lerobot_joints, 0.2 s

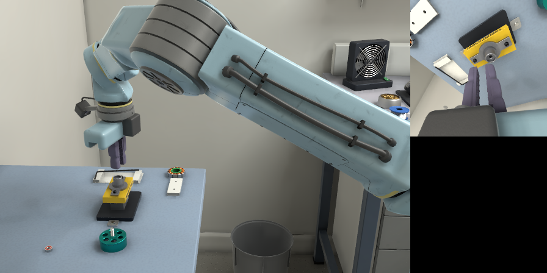R joints 5 60 -57 77 28 82 110, 576 -334 97, 1 0 -100, 33 94 0, 10. Torso joints 534. Base. Camera 360 487 502, 6 -92 -40, -100 -6 -1
{"j1.pos": 4.7, "j2.pos": 60.2, "j3.pos": -57.2, "j4.pos": 77.2, "j5.pos": 27.8, "j6.pos": 82.2, "j7.pos": 109.8, "grip.pos": 14, "t1.pos": 533.6, "forward.pos": 0.0, "left.pos": 0.0, "turn_left.pos": 0.0}

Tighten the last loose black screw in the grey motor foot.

{"j1.pos": 6.2, "j2.pos": 56.6, "j3.pos": -50.4, "j4.pos": 78.0, "j5.pos": 23.1, "j6.pos": 77.9, "j7.pos": 90.2, "grip.pos": 14, "t1.pos": 533.6, "forward.pos": -0.1, "left.pos": 0.0, "turn_left.pos": 0.0}
